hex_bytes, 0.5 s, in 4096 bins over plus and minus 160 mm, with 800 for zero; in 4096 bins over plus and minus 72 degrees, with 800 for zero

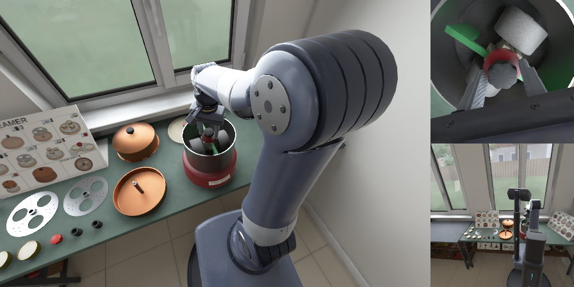R -24 481 418, 0 100 0, -96 0 27, 48. Base. Camera 719, 0 79 61, 100 0 0

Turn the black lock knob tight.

7F88057FB7FF803191910800800800
